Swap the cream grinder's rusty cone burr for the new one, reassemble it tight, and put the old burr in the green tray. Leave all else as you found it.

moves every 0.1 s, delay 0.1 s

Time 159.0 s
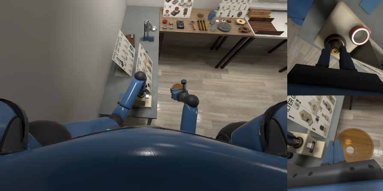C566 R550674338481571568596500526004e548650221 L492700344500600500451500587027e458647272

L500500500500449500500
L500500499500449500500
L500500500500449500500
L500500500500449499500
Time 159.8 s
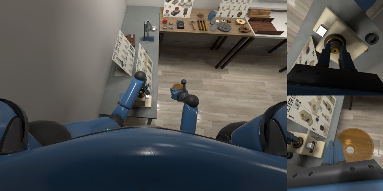C566 R550674338481571568596500526004e548650221 L492700344500600500413500451027e458647272

L500500500500449500500
L500500500500449500500
L500500500500449500500
L500499500500449500500
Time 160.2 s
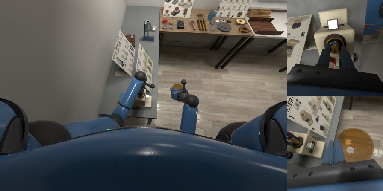C566 R550674338481571568596500526004e548650221 L492700344500600500472500404027e458647272

L500499500500449500500
L500500500500449500500
L500500499500460500500
L500499499501481500500
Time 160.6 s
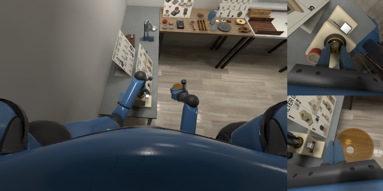C566 R550674338481571568596500526004e548650221 L492700344500600500547500411027e458647272

hold
L500500500
L500500500500501500482
hold
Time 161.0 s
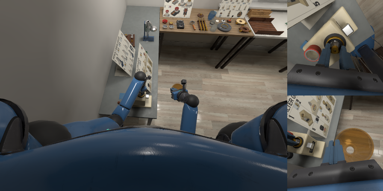C566 R550674338481571568596500526004e548650221 L492700344500600500555500416027e458648272

hold
hold
L500500500
hold
